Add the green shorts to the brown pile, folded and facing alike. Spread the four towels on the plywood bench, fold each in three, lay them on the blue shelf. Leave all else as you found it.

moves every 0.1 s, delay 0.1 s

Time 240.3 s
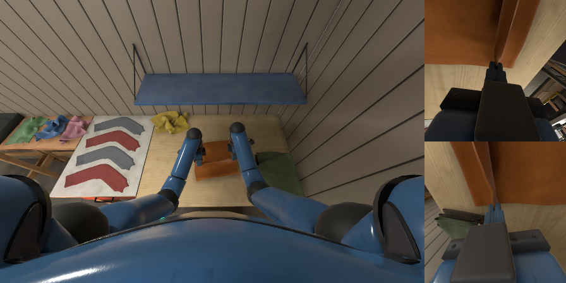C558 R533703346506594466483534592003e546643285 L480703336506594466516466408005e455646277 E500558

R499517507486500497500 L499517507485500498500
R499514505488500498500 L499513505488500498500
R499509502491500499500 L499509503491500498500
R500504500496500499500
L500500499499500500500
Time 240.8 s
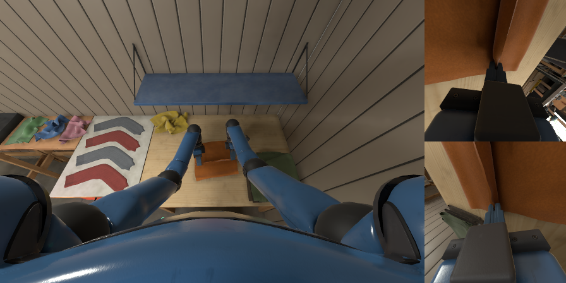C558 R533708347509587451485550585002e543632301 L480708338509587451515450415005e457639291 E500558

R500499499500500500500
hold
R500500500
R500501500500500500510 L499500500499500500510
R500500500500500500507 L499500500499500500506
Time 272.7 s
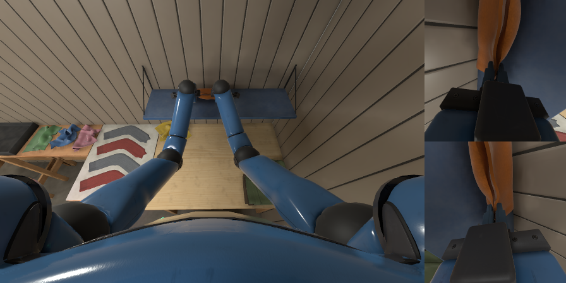C558 R509643421499574568499432574008e533623309 L472643421500574568501568426010e458627308 E500558

hold
R501501499499500499500 L500501498
R501503498 L499502497
R500504498499500500500 L499504498499499500500
R500504499 L500504498
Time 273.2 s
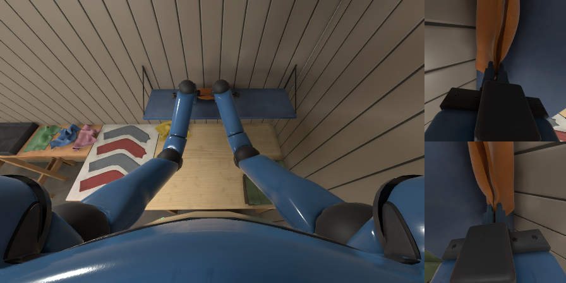C558 R509644421499574567499433574008e533623309 L472644421499574567501567426010e458627307 E500558

hold
hold
hold
hold
R500499499500500500505 L500499500500500500510
R500499499500500500512
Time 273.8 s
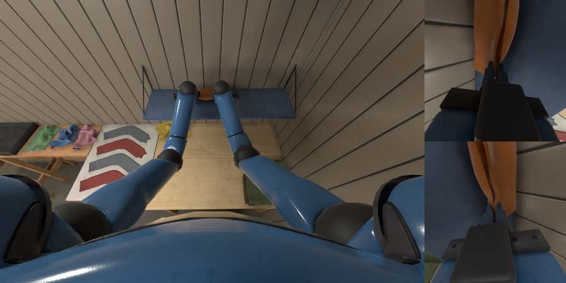C558 R509645421499575567499433575008e534624309 L472645420499574567501567426010e458627307 E500558

R500499499
R500498499500500500522 L500499499500500500521
L500498500
hold
R499499500
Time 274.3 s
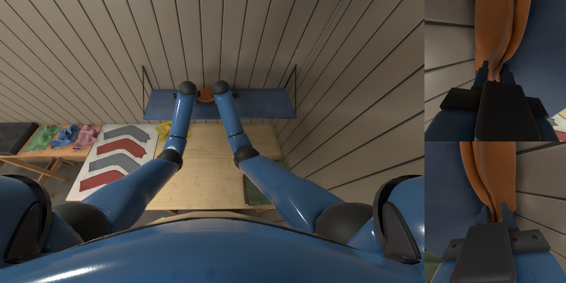C558 R509644421499575567499433574030e534624309 L472644420499574567501567426031e459627307 E500558

hold
hold
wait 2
R501499494497500500500 L500499494496500500500
R501499488494500500500 L500499488493500500500
R501500482492500500500 L500499482492500500500
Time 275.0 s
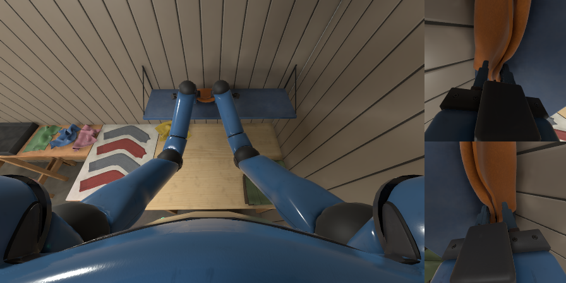C558 R509644419499577564499436577030e533624309 L472644419499577564501564423031e459627307 E500558

R500501478492500500500 L500500477492500500500
R500500476494500500500 L500500476494500500500
R500498476 L500499476
R502496478 L498496478
R505493480500500500503 L496493479500500500503
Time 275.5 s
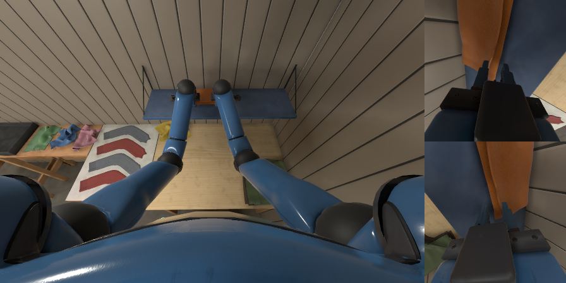C558 R509644407499582557499443582030e534628304 L472644406499583556501556417031e458631302 E500558

R507491482 L494491481
R508490483501500500504 L493489483501500500504
R510489484 L491489484
R511489484501500500500 L489489485501500500505
R512489485 L488490485501500500500
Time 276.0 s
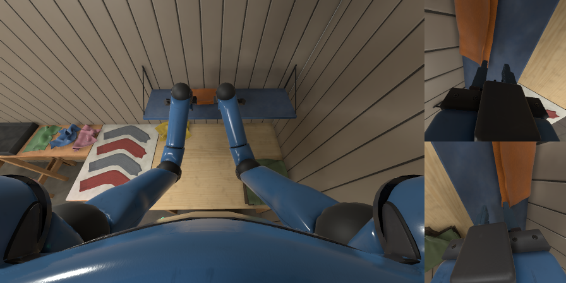C558 R514638397499582558499442582034e537633299 L468639397499582558501558418036e456636297 E500558

R514491485501500500500 L487490485501500500500
R515492486 L485492485501500500500
R515494486501500500503 L484493485
R516494486 L484494486501500500500
R517495486501500500504 L484495486501500500503
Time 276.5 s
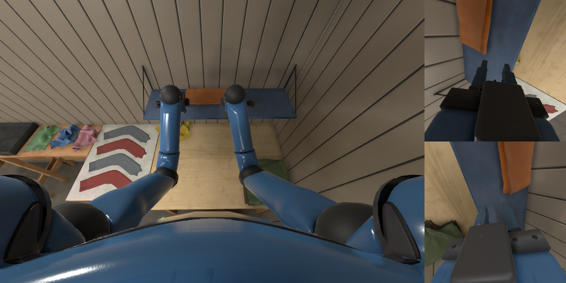C558 R522634389499580560499440580034e541637294 L460634388499581559501559419036e452639293 E500558

R517495486 L484496486
R517496486 L483496486
R517496487501500500500 L483495487501500500500
R517496487 L483496486
R517496486 L483496486
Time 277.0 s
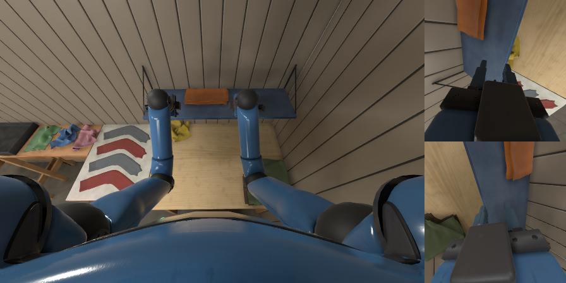C558 R532631381498579561499439579038e545641289 L450631380500579561501561421039e448642288 E500558

R517496487 L484496487501500500500
R514497490501501500500 L486497489
R510498493 L490498492
R505499496 L495499496
hold
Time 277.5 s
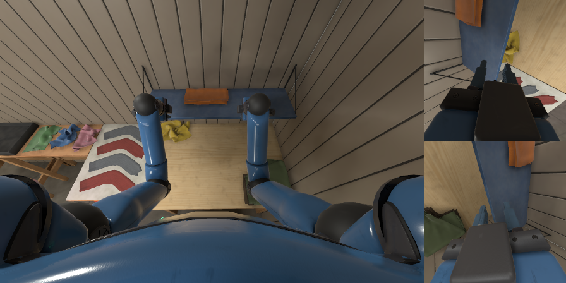C558 R539630376499579562500438579038e548643286 L444630375500579562501562421039e445643285 E500558

hold
hold
R500503496499501500500 L501503498500497498503
R500506492499502501500 L501506494499494496500
R500509488498503502500 L502510490499491494500
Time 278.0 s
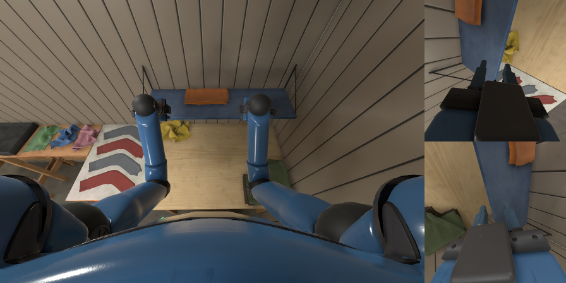C558 R539631375499579561500439579038e548643285 L444631374499579561505561421039e446644284 E500558

R500513485497504503500 L503512488499488491504
R500514483497504503500 L503514488498487490500
R500514483497504503500 L503515489498487491500
R500515484497504502500 L503516491499486491500
R499515485497503502497 L503515492499486490500
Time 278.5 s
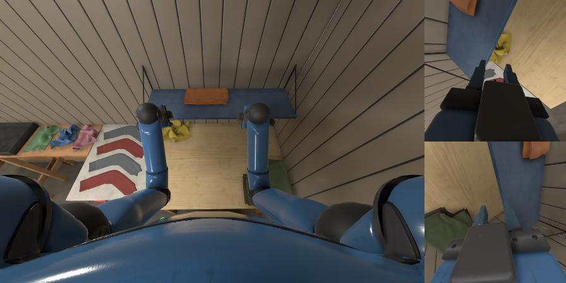C558 R539639366500582557510444582038e549647277 L445640368498581559536555425043e447647276 E500558

R499515485496503502497 L503516493498487490500
R498515484496502501500 L503517495498487491500
R498516484496501501500 L502517497499487491500
R498515485495501501500 L502518498499487491500
R497515485495501501500 L503518499498486491500
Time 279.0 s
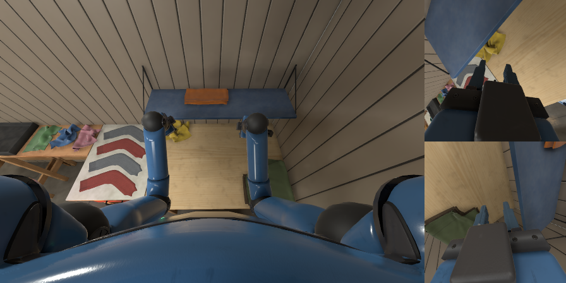C558 R538648357500587550515451586035e550649269 L447649366499583556563544437043e447649269 E500558

R497516485495501500500 L503518500498486491500
R498516486495501500500 L503519500499487491500
R497516485495500500500 L503519501499487491500
R497516485495500500500 L502519502498486491500
R497516485495500500500 L502519502498486492500
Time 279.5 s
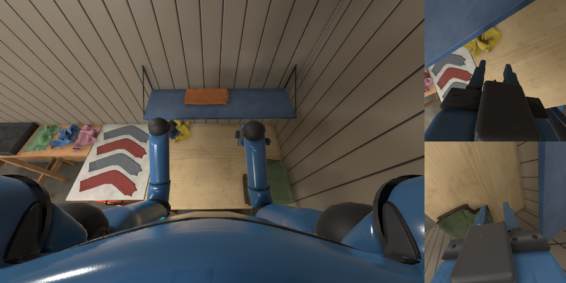C558 R536656350500590543515458589035e551651262 L448659366499585553583531453043e447650266 E500558

R497516485495500500500 L502519502499486492500
R497516485495500500500 L503519502499486491500
R497516485495500500500 L503519502499487491500
R497515485495500500500 L502518502499487492500
R497512488496500500500 L502514501499489493500
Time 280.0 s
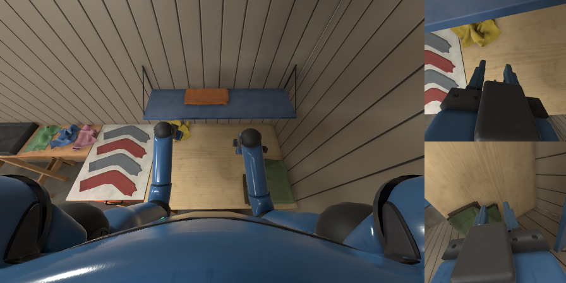C558 R535665342500594534516466593035e552652255 L450670367499586551596515477043e447650264 E500558

R498509492 L502510501499493495500
R499505496499500500500 L501506501499496497500
L500501500500499499500
hold
hold
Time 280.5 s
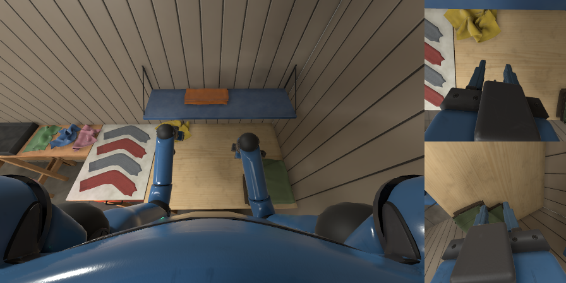C558 R534668339500595531516469594035e552652254 L450673368500587550599508486043e447650264 E500558

L500500500
R500503500e500503500 L500503500e500503500
R500508500e500509500 L500508500e500509500
R500514499e500515500 L500514499e500515500
R500518500e500519500 L500519500e500519500
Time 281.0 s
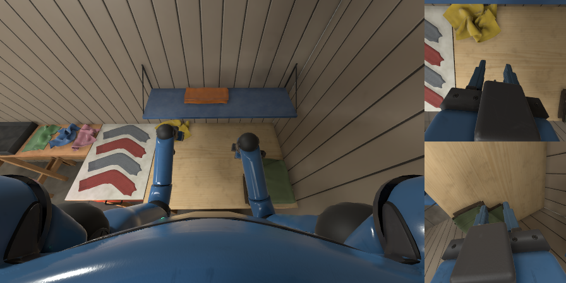C558 R534668339500595531516469594035e552652254 L450673368500587550599509486043e447650264 E500558

R500523500e500520499 L500523500e500521499
R500526500e501521498 L500526500e500521498
R500523500e500521499 L500523500e500521499
R500521500e500520500 L500521500e500520500
R500519500e500520500 L500519500e500520500
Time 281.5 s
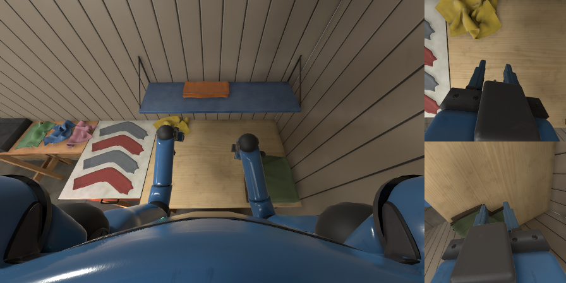C558 R534670339500595531516469594035e553651253 L450675368500587550599509486043e447649263 E500558

R500519499e500520500 L500519499e500520500
R500520499e500520500 L500519500e500520500
R500519500e500520501 L500519500e500520501
R500519500e500520501 L500519500e500520501
R500519500e500520501 L500519500e500520500
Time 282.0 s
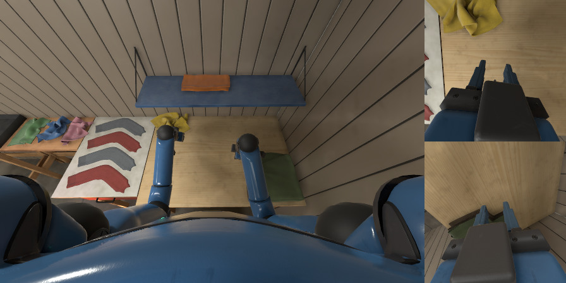C558 R534670339500595531516469594035e553652253 L450675368500587550599509486043e447651263 E500558

R500521500e500520500 L500520500e500520500
R500520500e500520500 L500520500e500520500
R501519499e500520500 L500519500e500520500
R500520500e500520500 L500520500e500520500
R500519500e500520501 L500519500e500520500
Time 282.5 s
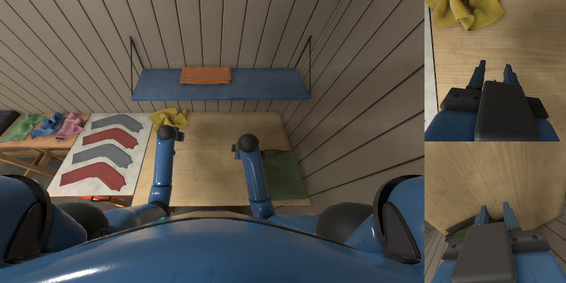C558 R534670339500595531516469594035e553652253 L450675368500587550599509486043e447651263 E500558

R500517500e500520502 L500517499e500520501
R500513500e499519504 L500513499e500519502
R500507500e499512503 L500507500e500512502
hold
hold
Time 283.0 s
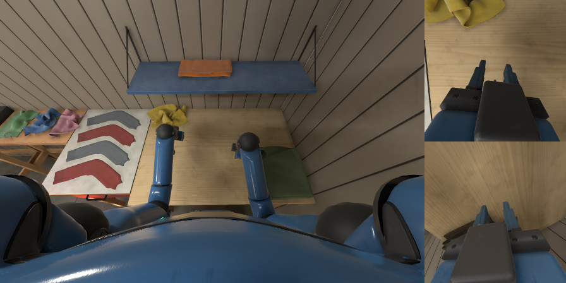C558 R534668339500595531516469594035e552652254 L450673368500587550599509486043e447650264 E500558

hold
hold
hold
L501502508500499499500
L501504517500498499500
L501506527500496498500
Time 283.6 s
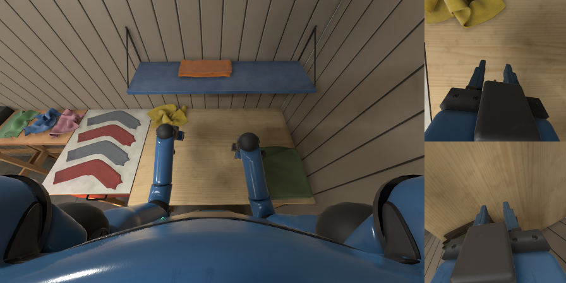C558 R534668339500595531516469594035e552652254 L450674372500587550599508487043e447650267 E500558

R500500500 L502508535500495498500
L503508537500495498500
L503508537500496497500
L503507537501496497500
L502508537501496498500
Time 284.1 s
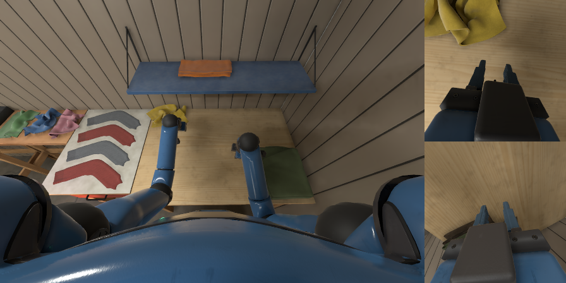C558 R534668339500595531516469594035e552652253 L451678389499587549600503495043e448644284 E500558

L502509537501496498500
L503510537500497498500
L503511536500498499500
L503512535
L503511527
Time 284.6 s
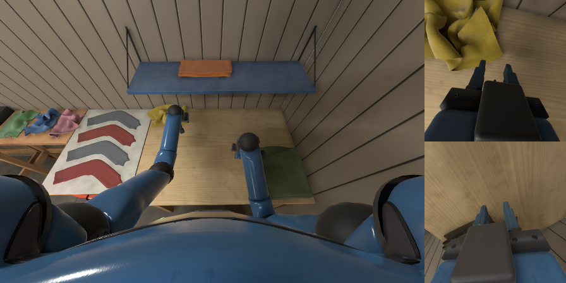C558 R534668339500595531516469594035e552652253 L453684410499587549600500501043e449632303 E500558

L502507519
L501503510
hold
hold
hold
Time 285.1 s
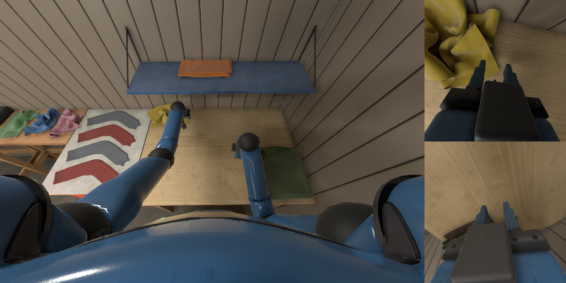C558 R534668339500595531516469594035e552652254 L453687417499587550600500501043e450627309 E500558

L499502500
L499505501
L499506501500499501500
L499507501501499502500
L499508501501499502500
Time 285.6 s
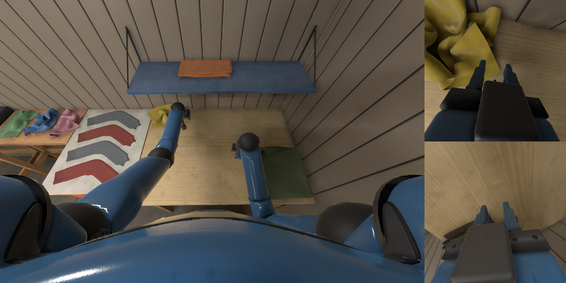C558 R534668339500595531516469594035e552652254 L453689417498587550600502502043e450626309 E500558

L499508501500499502500
L499506501
L500505501500500501500
hold
hold
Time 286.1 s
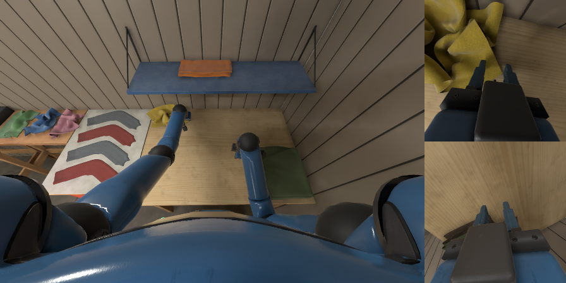C558 R534668339500595531516469594035e552652254 L453693418495587550600504503043e451624311 E500558

hold
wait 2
L499500500
L499501501
L500502501
L500503501
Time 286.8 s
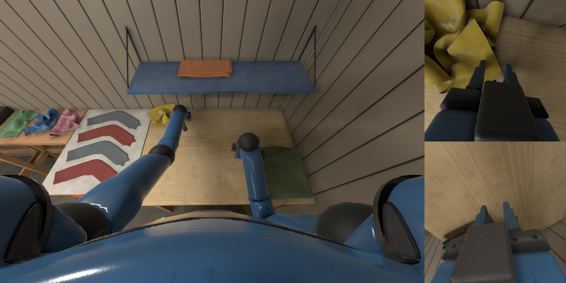C558 R534668339500595531516469594035e552652254 L452693418495586550600504503043e451624311 E500558

L500503501
L500503501
L499503500500500500495
L498503500
L497504500500500501490
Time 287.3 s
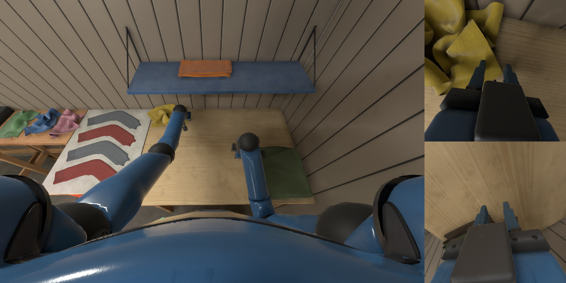C558 R534668339500595531516469594035e552652254 L452694419495586551600504503043e450623312 E500558

L496504500
L496503499499500500492
L496504499
L496504499499500500494
L496504499
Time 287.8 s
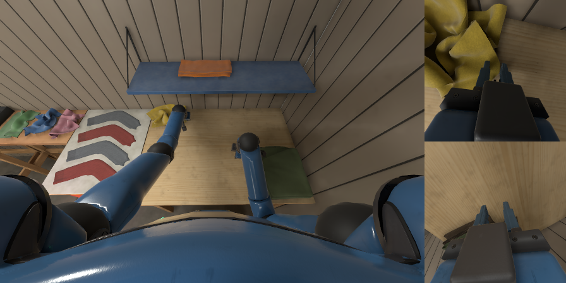C558 R534668339500595531516469594035e552652254 L450694419495586550600504503019e450623313 E500558

L497504499500500500493
L496505499
L496505499499500500496
L496505499
L496505499
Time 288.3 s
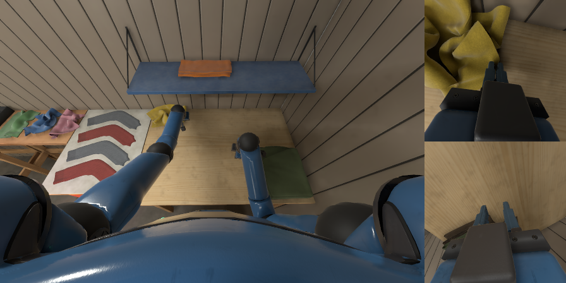C558 R534668339500595531516469594035e552652254 L449694420495586551600504503007e449622313 E500558

L496505499
L496505499
hold
hold
L498506498
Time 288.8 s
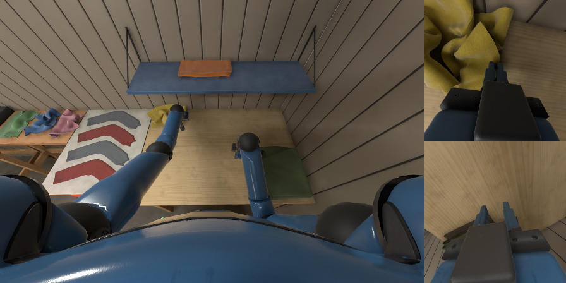C558 R534668339500595531516469594035e552652254 L448694420495586551600504503007e448622313 E500558

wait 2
R503500501 L504502495499501502500
R507500501 L510497492499502503500
R511500500500500501500 L519490488499502504495
R514500500500501501500 L525484485499503505500
R517499500 L528483483499504504500
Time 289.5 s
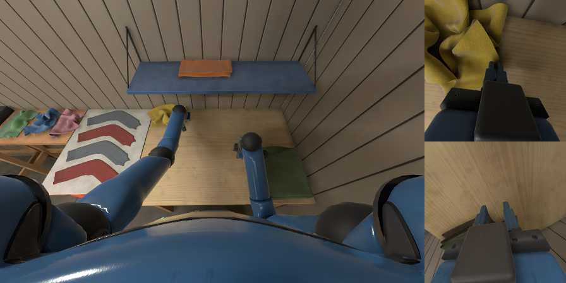C558 R538668339500595531516470594035e553652252 L454691415492586550600509500007e453628306 E500558

R517499499500502501500 L528485482499505504500
R517499500500503501500 L527488481498505504500
R517499500500503501500 L527490480498505504500
R517499500500503501500 L528491480499505503500
R517499500499503501500 L528491480499505503500
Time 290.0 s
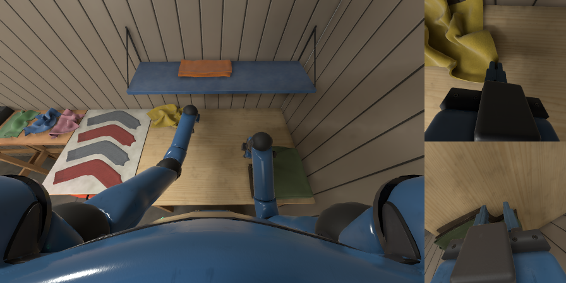C558 R547668339499595531521470593035e554652252 L469684405490587548598516491004e459635298 E500558

R518499500500504501500 L527492479498506503500
R518499500500504501500 L527492479498506503500
R516499500500504501500 L527493477498506503500
R515499501500503500500 L526494476498506503500
R514499501500503500500 L524495474498507504500
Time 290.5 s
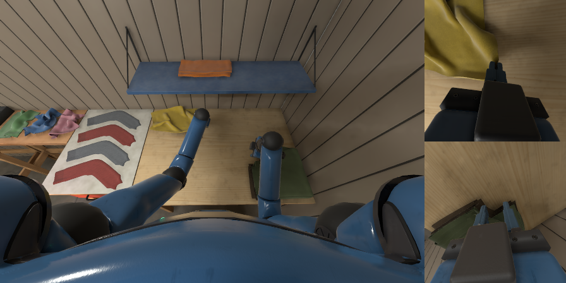C558 R557667339499595531528471591035e555652253 L484679393490588547596521480004e463639290 E500558

R513499501500503501500 L522495473497508504500
R511499502500503501500 L519497470496509504500
R510499503 L517498469496509504500
R507499504500501500500 L515500467496510505500
R505499504500501500500 L512501466495511505500
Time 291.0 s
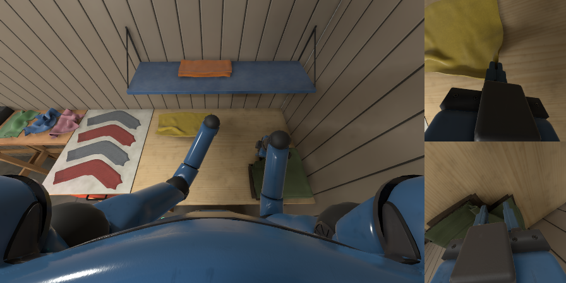C558 R563667341499595531532471590035e555652255 L496677377491589544589527463004e465643281 E500558

R502500504 L508503465495511505500
R500500505 L505504464495511505500
R499500505 L503505464494511504500
R499499505 L502505464494510504500
R499499504 L500505464495509504500
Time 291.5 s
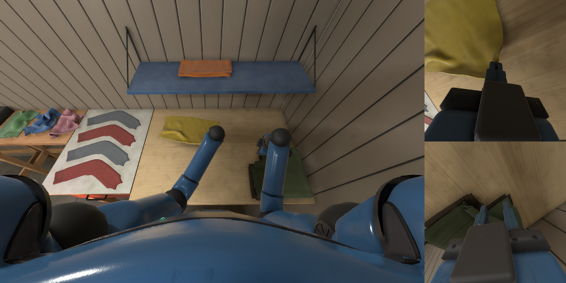C558 R564667343499595530533472590035e556652257 L499679357491593537577530443004e463647270 E500558

R499500504 L499506464496508503500
R499500504 L497506464496508502500
R499500504 L496506464496507502500
R498500504 L495507465496507502500
R498499504 L495507465496507501500
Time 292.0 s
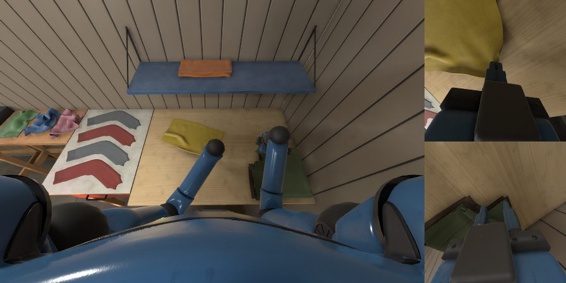C558 R563667346499595530533472590035e556651259 L498682337492595531566529431004e456651257 E500558

R499499503 L494507465496506501500
R498500503 L493507465496505501500
R498500503 L493508465496505501500
R498500503 L493508465496506501500
R498500504 L493507465496506501500
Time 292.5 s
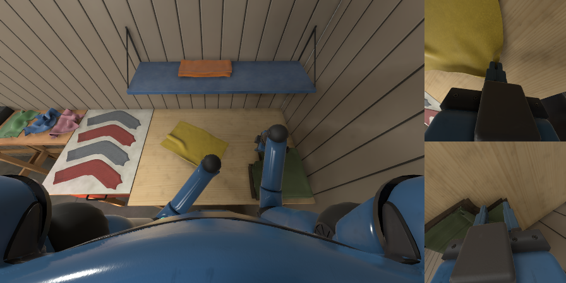C558 R562667348499595530533471590035e556651261 L495687318493596525557525422004e446652245 E500558

R498499504 L493507466496505501500
R498499503 L494506473497504500500
R499500502 L496504481498503500500
L498502490
hold
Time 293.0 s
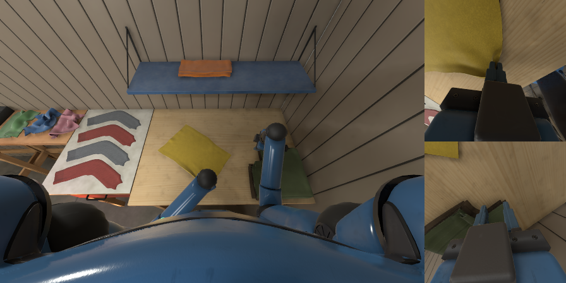C558 R562667349499595530533471590035e556651262 L492690303494597521551522417004e438652238 E500558

hold
L501500500
hold
hold
hold
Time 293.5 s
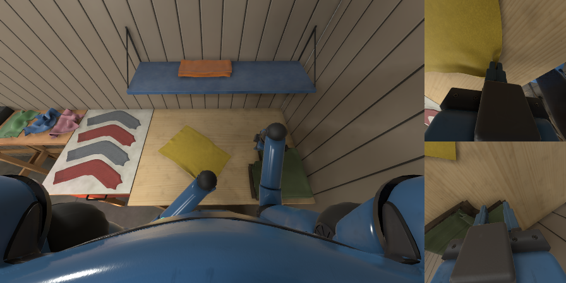C558 R561667349499595531533471590035e556651262 L492690303494598521551521417004e438652238 E500558

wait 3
R500500500e500495497 Le499494499
Re499491494 Le498489498
Re499488493 L500501499e498486498
R500501499e499487492 Le498485498
Re499485492 L500500500500501500500e498483498
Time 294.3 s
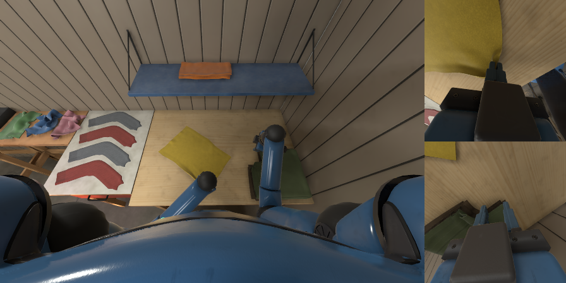C558 R562672349499595531533471590035e556650260 L492694303493598521551521417004e438651237 E500558

Re499483492 Le498481498
Re499481492 Le498480498
Re499481492 Le498479498
Re499481492 Le499480499
Re499481493 Le499480499
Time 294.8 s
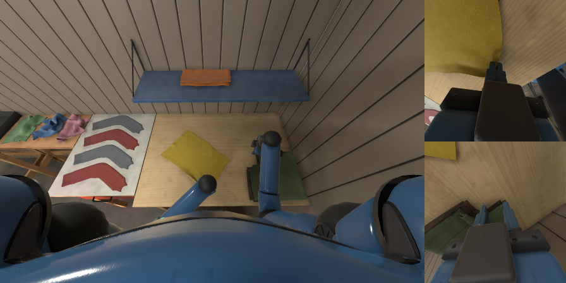C558 R562683349499595530533472590035e555652256 L492706303493598521550521416004e437651236 E500558

Re499481494 Le500480500
Re500482495 Le500482500
R500499500e500485496 Le500484500
Re500487497 L500499500e500487500
Re500490498 Le500490500
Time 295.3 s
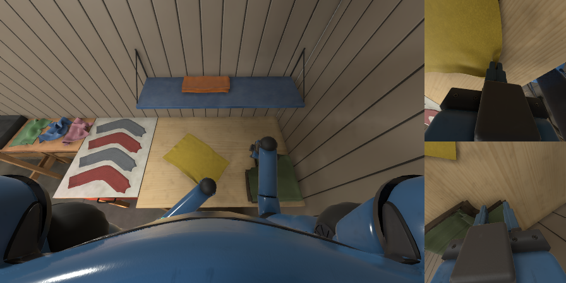C558 R562692349499595530533472590035e555651253 L492715303493598521550521416004e437651237 E500558

R500499500
Re500497499 Le500496500
hold
hold
hold
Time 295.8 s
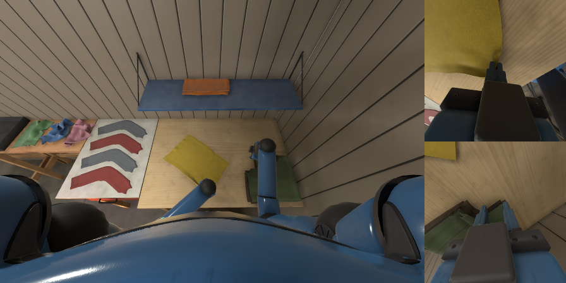C558 R562695349499595530533471590035e555652253 L492718303494598521550521416004e437651237 E500558

hold
R496501499499497500500
R492503498499493499500
R489505497498489498500
R486506496497485498500
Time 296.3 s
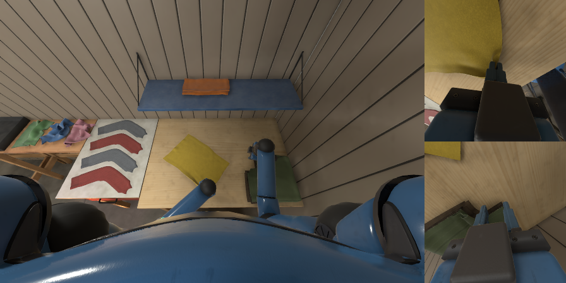C558 R558696348497596528520473594035e555652253 L492717303494598521550521416004e437651237 E500558

R485506496497484498500
R485507496497484498500
R485507495497484498500
R485506495497484498500
R485506496497484498500
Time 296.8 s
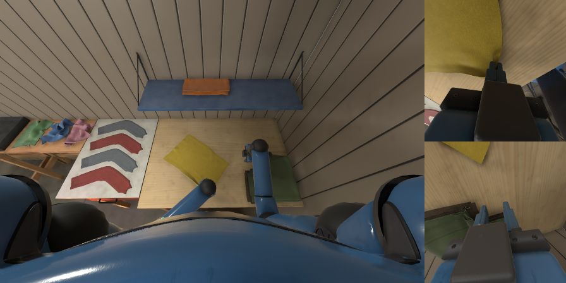C558 R550700346494597522492478597035e554652254 L492717303494598521550521416004e437651237 E500558

R485507496496484498500
R485507496496484498500
R484507496497484498500
R485508496497484498500
R485508496497484498500
